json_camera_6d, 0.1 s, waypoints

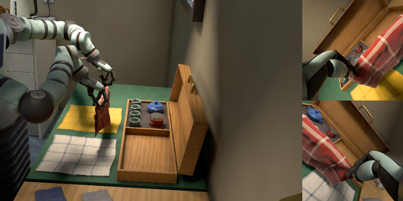R -201 15 1226, -7 92 39, 100 7 1, 0, tips 9 46 99, 17 31 101, 3 56 104. L -197 -66 1413, -7 92 39, -100 -7 -1, 0, tips 8 -45 102, 17 -32 101, 3 -55 104. Base. Camera 1483, 8 -91 -40
{"right": {"position": [-0.201, 0.015, 1.226], "rotation": [0.016, -0.394, 0.919, 0.998, 0.068, 0.011], "gripper": 0.000, "thumb": [0.009, 0.046, 0.099], "index": [0.017, 0.031, 0.101], "middle": [0.003, 0.056, 0.104]}, "left": {"position": [-0.197, -0.066, 1.413], "rotation": [-0.023, 0.394, -0.919, -0.997, -0.075, -0.007], "gripper": 0.000, "thumb": [0.008, -0.045, 0.102], "index": [0.017, -0.032, 0.101], "middle": [0.003, -0.055, 0.104]}, "base": [0.000, 0.000, 0.000]}

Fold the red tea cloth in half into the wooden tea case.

{"right": {"position": [-0.181, 0.032, 1.190], "rotation": [0.010, -0.394, 0.919, 0.997, 0.077, 0.022], "gripper": 0.000, "thumb": [0.016, 0.067, 0.086], "index": [0.015, 0.018, 0.092], "middle": [0.004, 0.047, 0.101]}, "left": {"position": [-0.177, -0.049, 1.376], "rotation": [-0.014, 0.399, -0.917, -0.997, -0.074, -0.017], "gripper": 0.000, "thumb": [0.018, -0.075, 0.083], "index": [0.014, -0.016, 0.090], "middle": [0.004, -0.044, 0.100]}, "base": [0.000, -0.001, 0.000]}
